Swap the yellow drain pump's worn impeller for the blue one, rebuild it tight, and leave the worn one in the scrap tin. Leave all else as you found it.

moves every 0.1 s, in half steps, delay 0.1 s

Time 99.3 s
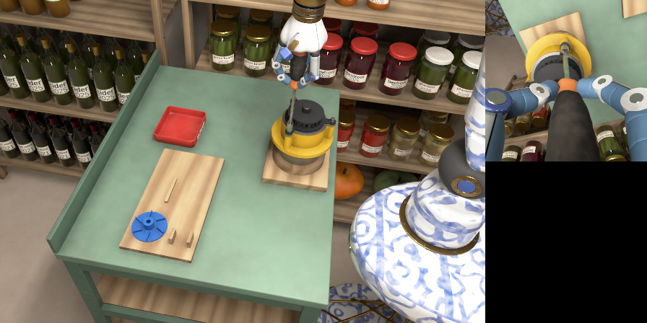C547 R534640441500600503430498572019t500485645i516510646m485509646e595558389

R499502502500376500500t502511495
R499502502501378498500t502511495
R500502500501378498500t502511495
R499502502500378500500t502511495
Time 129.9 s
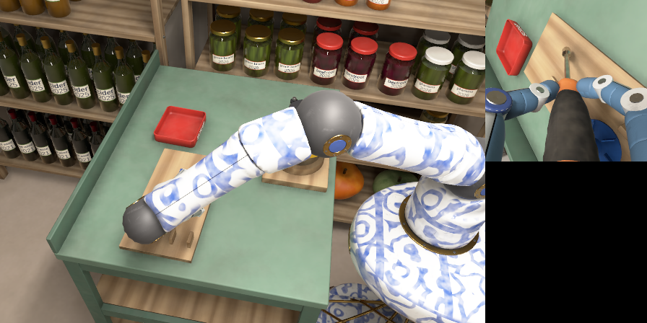C547 R475694401517563576486578439019t500485645i517510646m485509647e530608365

R502588501500500500500t502509496
R500560503t502507498m524491486
R500536503t502505499i475489485m524489485
R502522501t502504499
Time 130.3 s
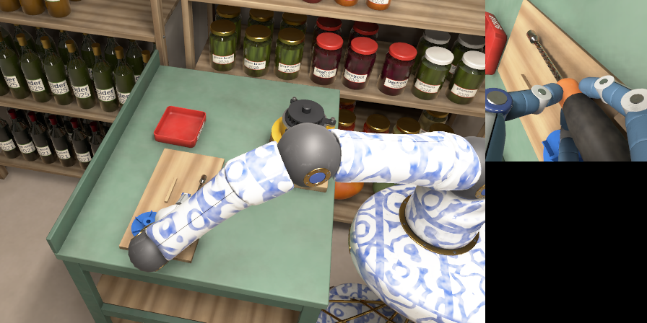C547 R475708401517562577486579440019t500489643i518513648m485512648e527619364

R502514501t502503500m525488484
R503512503t502503500i473488483
R503508503t502503501
Rt502503501
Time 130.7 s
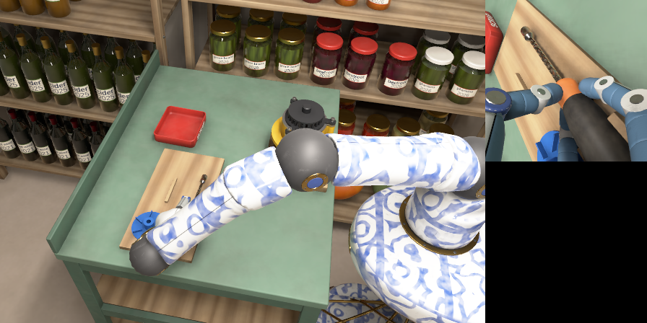C547 R475709401517561577487579440019t500488643i517512648m484511648e527620363

Rt501503500
R502506504t501503500m526490483
Rt501503500i480491488m520491488
Rt500501500i493497497m507497497
R502504504t500499500i501500500m499500500
R502500504i501501500m499501500
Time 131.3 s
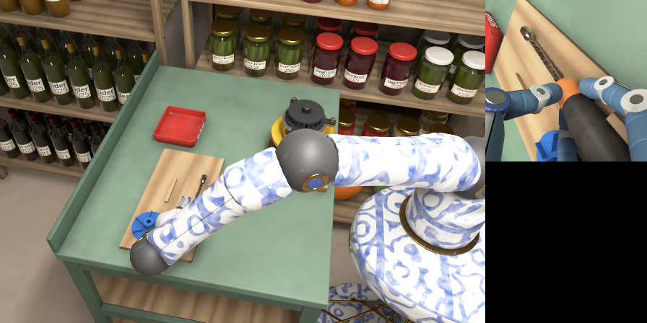C547 R475709401517561577486579440020t500487642i517513648m483511648e527620364

Rt500498501i502501500m499501500
R500496503t500497501m499502499
R500494503t500491502i505502499m495504499
R502494501t500481503i509503499m490505498
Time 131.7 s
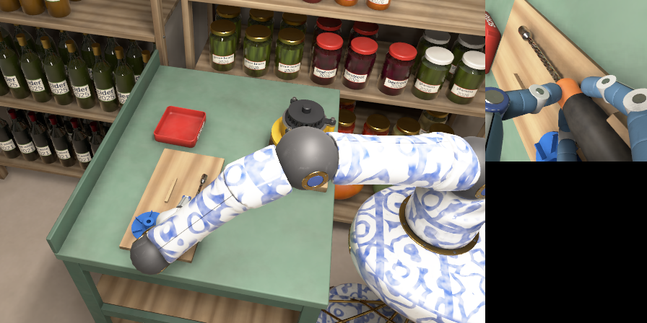C547 R475709401517563576486578439025t500485643i520514648m481513648e527619364

R502492501t500484503i509503499m490504499
R500488500
R500484500m497501500
R500474500i501500500m499500500
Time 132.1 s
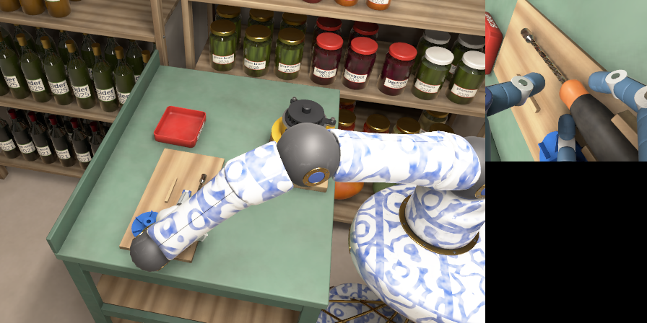C547 R475707401517563576486578439049t500468646i528517647m472517647e527617364

R500464500t500499501
R500458500
R502456501
R502470501
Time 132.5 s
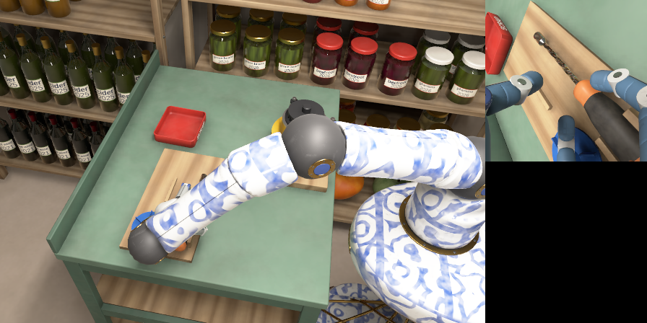C547 R475700401517563576486578438050t500467647i529517647m471517647e529611365

hold
hold
hold
Rt500499500
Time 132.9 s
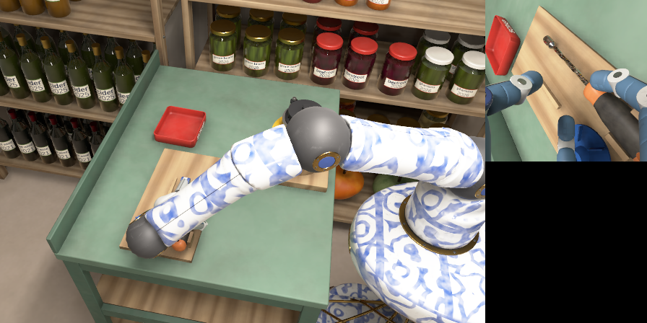C547 R475697401517563576486578439051t500467647i529517647m471517647e530610365

Rt500493502i506503502m494503502
Rt500477504i519511504m481511504
Rt500464502i533519502m467519502
Rt500460498i536521498m464520498
Rm474515496
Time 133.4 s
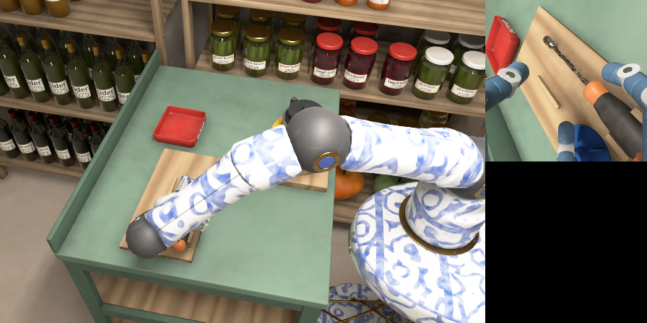C547 R475697401517563576486578439104t500439651i552530651m448530651e530610365

Rt500485496i513508496
Rt500494498
hold
Rt500499500
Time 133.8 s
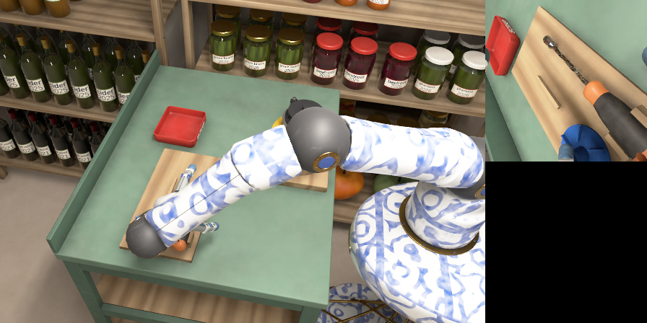C547 R475697401517563576486578439142t500418647i570541647m429541647e530611365

R500496500t500506501i498499500m502499500
R500484500t500514500i493496500m507496500
R502466501t500512500i490494500m510494500
R505440504499502504500t500509499i491494499m509495499
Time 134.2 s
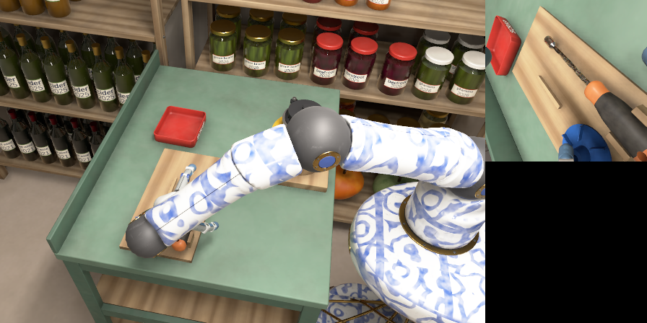C547 R475695401517563576486578439135t500427647i566538647m434538647e531608365

R509420508498504506500t500506499i491495499m509495499
R511410512498506506500t500505500i491495500m509495500
R513410513498506506500t500505500i490494500m510494500
R516414518495508509500t500505500i489494500m510494500
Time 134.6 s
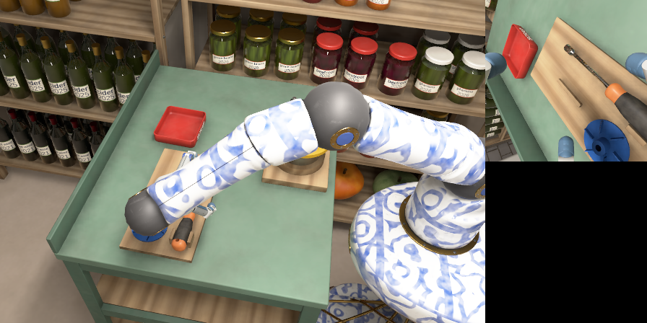C547 R477679403516565574481576438112t500435647i555532647m445532647e537596367

R524422527494512513500t500507500i490494500m510494500
R534444538490516518500t500508500i490494500m510494500
R543466545490520522500t500508500i490494497m510494498
R546482551488524524500t500508500i490494494m510494495
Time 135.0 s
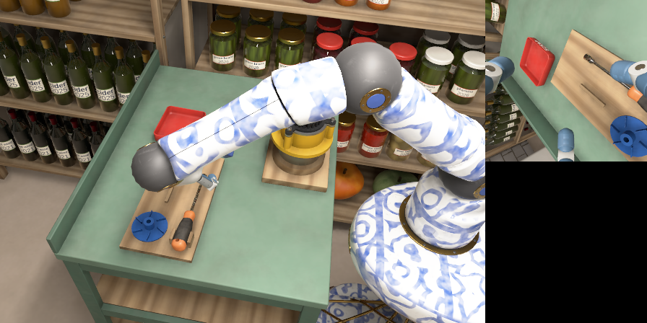C547 R482665409515571569467569436088t500443647i543525647m457525647e547582373

R548492552485526524500t500508500i490494490m510494491
R548498552485526524500t500508500i489493489m511494488
R550498553485526524500t500511495i490494491m510494490
R550498553487528523500t500512491i490494495m510495494
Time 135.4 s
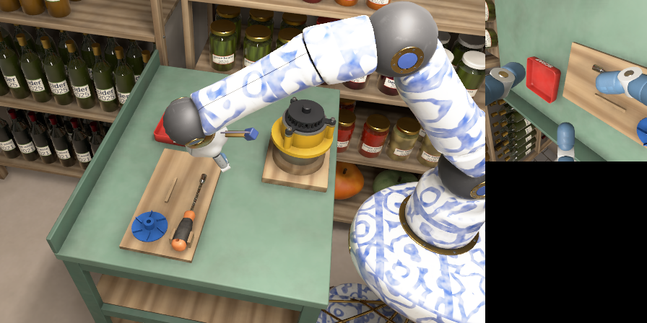C547 R493664420513580559444555438060t500453646i529516636m471517636e557573380

R550498553485528521500t500512488i491495498m509495498
R548498552484528520500t500512491i491495500m510494500
R550498553484530520500t500510494i496498500m504497500
R550498553485530519500t500507498i496498500m504497500
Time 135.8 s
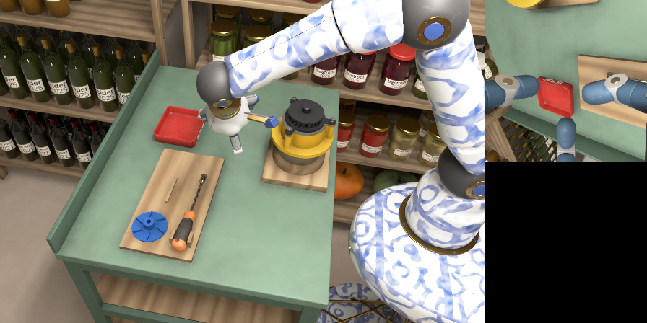C547 R503664431511588547424538447033t500469634i519510633m481511633e566568386

R550498553485530519500t500505499
R548498552485530516500t500505500m502499500
R548498552485530516500t500505500
R548498555483530515500t500506500
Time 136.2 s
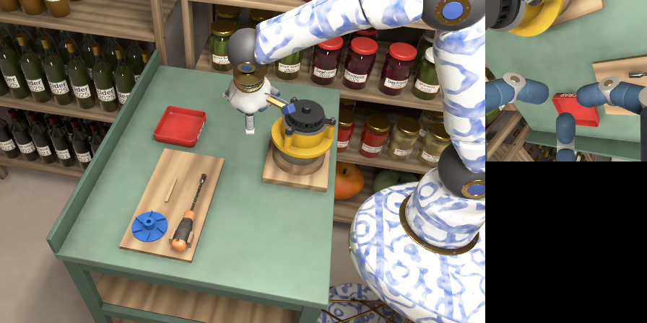C547 R513664441508593535410522462025t500476633i516509633m484509633e574565391

R551498554483532515500t500502499i498499499m502499499
R550500553483532512500t500504497i494496496m507497496
R548500552483532512500t500501499i499499499m502499499
R548498555484532510500t500504498i495497497m505497497
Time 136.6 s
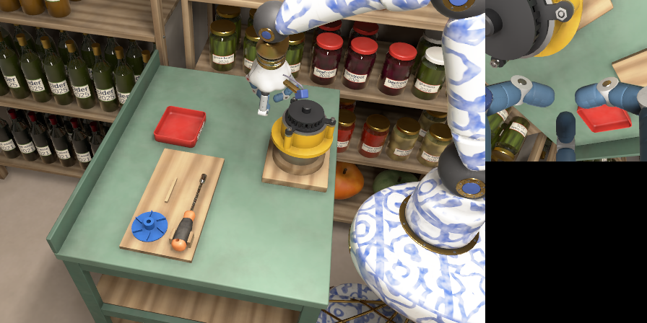C547 R524664452505598521402509482016t500481631i513507631m487507631e578564396

R551498554482532509500t500501502i503502502m496502502
R550500553482532509500
R548504552482532506500t500499502
R542514544485528506500m498501501
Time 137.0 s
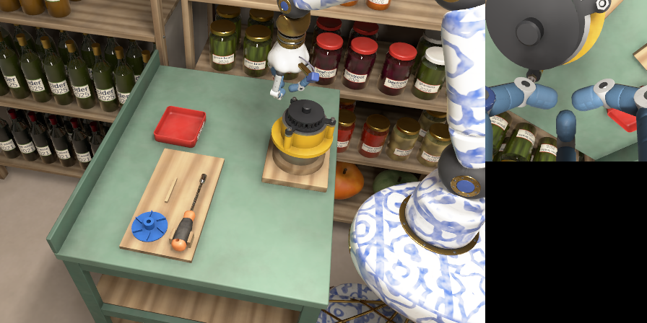C547 R534664463501600508400501506018t500483632i514508632m485508632e579565403

R532526536487524503500
R521526522493514502500
R508522509497506500500
R502512501
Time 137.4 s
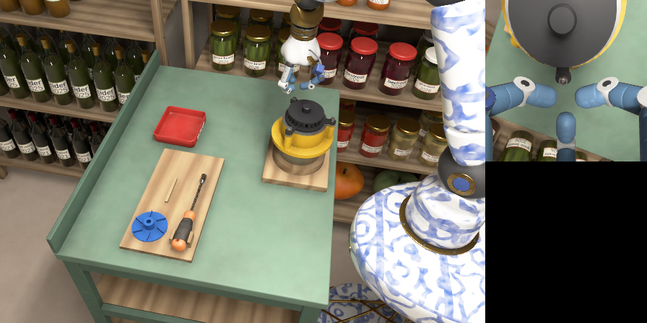C547 R540668470500600500402500520020t500482633i515509632m484509632e578568409

hold
hold
R501500498
hold
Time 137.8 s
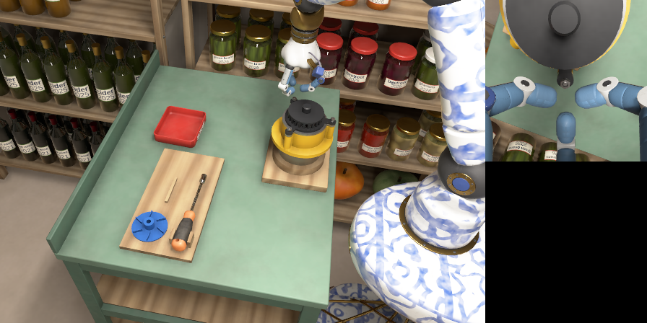C547 R540670469500600500402500520020t500482633i515509632m484509632e578568409

hold
R499508502496508499500
R499518502491516498500
R499528502488524496500
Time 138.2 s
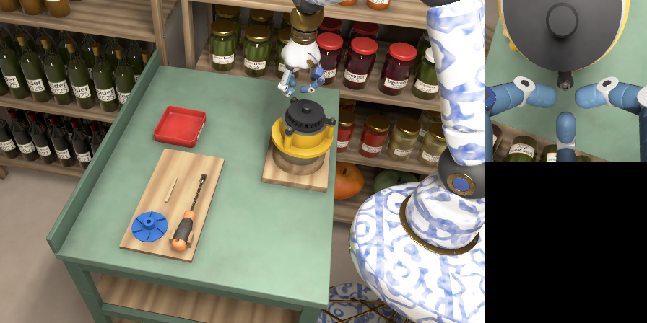C547 R540671469501600497403501526020t500482633i515509632m484509632e576569410

R502532501487528494500
R500526500489522494500
R499516502493514497500
R500508500
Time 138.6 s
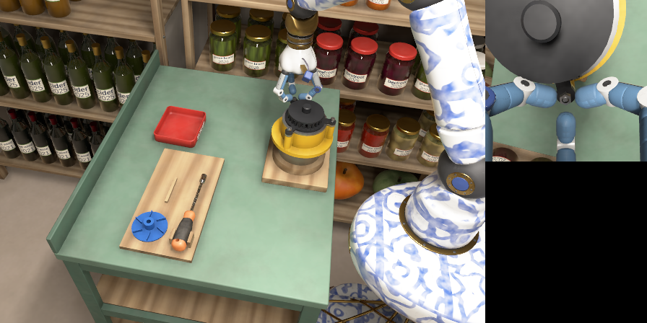C547 R540677469504599489409508540020t500482633i515509632m484509632e572573415

hold
hold
hold
Rt500506500i496498501m504498501
hold
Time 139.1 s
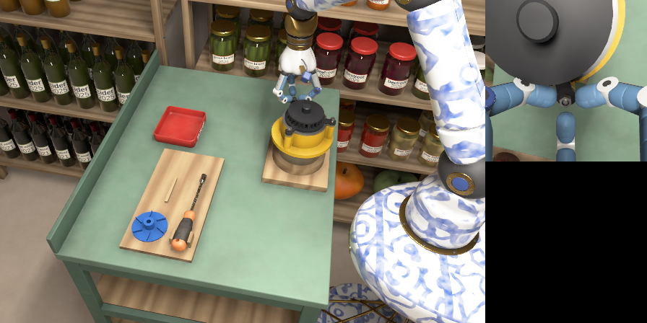C547 R540677469503599488409508541018t500483633i515508632m485509633e572573415

Ri496498500m504498500
Rt500505500i495497500m505497500
Rt500504500i495497500m505497500
Rt500499500m505497500
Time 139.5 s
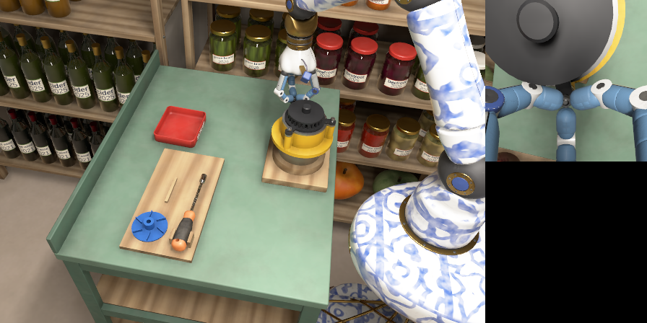C547 R540677469503599488409508541006t500489633i510506633m490506633e572573415

Rt500501499i499499499m501499499
Rt500503497i496498496m504498496
Rt500505497i495498496m505498495
hold
Ri495497496m506497495
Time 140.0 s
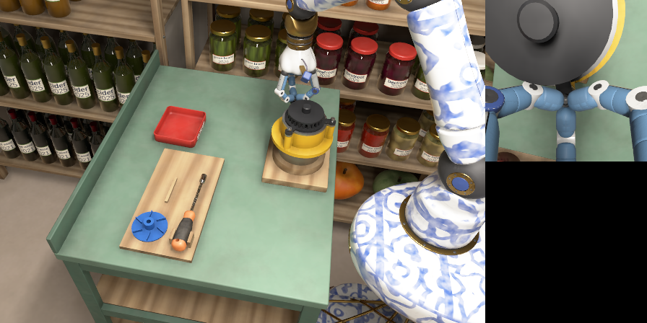C547 R540677469503599488409508541006t500489633i509505633m491505633e572573415

Rt500505497i494496495m507496495
hold
Rt500506496i493496494m508495494
hold
hold
R498498499
hold
R500496500
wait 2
R498496499
R498494499
hold
R500492500
R498490499
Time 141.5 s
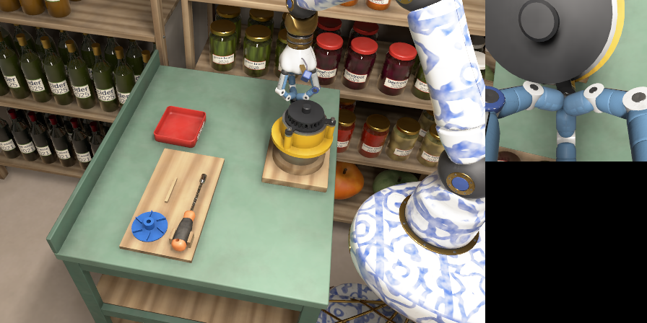C547 R540676469503599489409508541000t500491631i506503629m493503631e572573415

Rt500504498i496498498
Rt500499502i503501503m499502502
Rt500503502i499499503m503499502
Rt500504501
Rt500501500i502501501m500501500
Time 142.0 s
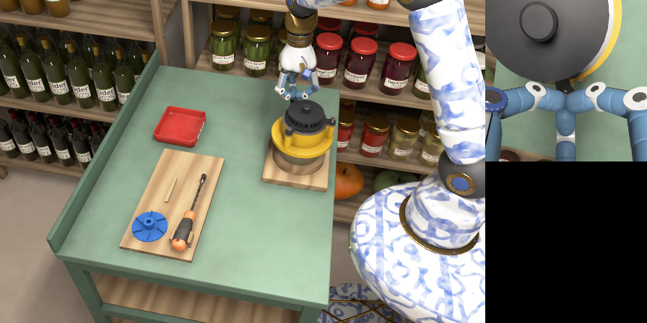C547 R540675469503599489409508541000t500492634i507504633m493504634e572573415

R500498500t500492499i507504500m494504499
R500496500t500490499i509505499m491505498
R500490500t500491499i507504500
R500484500
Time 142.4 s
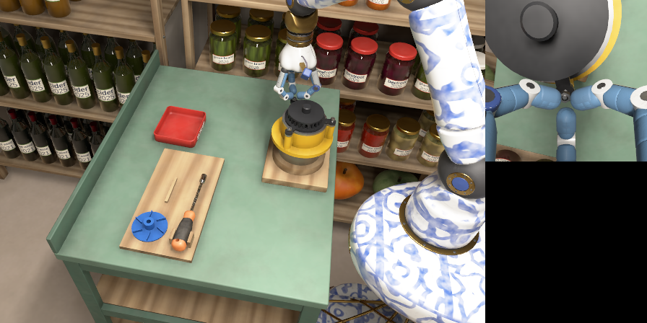C547 R540674469503599489409508541016t500483633i514508632m486508632e572572414

R501480498510488503500
R501480498522472508500
R503482497519468508500
R500486500507474503500
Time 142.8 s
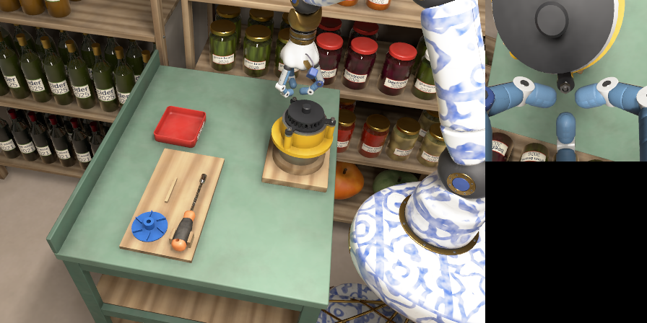C547 R540670469500600499404500527020t500482633i515509632m484509632e577568409

R499494502502484501500
hold
R501498498
hold
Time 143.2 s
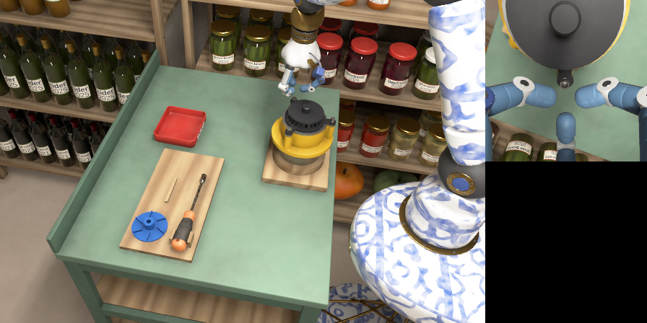C547 R540670469499600500402499520020t500482633i515509632m484509632e578568409

hold
R500504500497504497500
R500510500493508497500
R500518503488514496500
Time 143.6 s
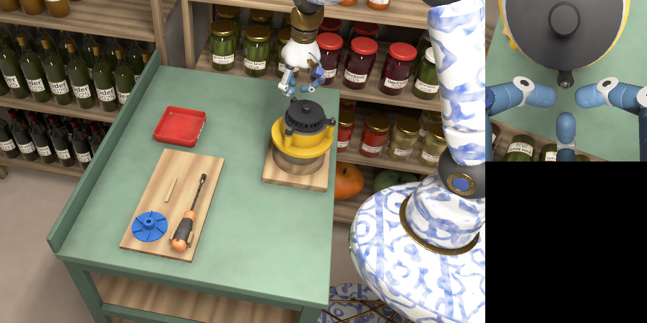C547 R540670469501600498403501523020t500482633i515509632m484509632e577569410

R500522503485520493500
R500526503482522490500
R499524502484522492500
R499518502487516494500
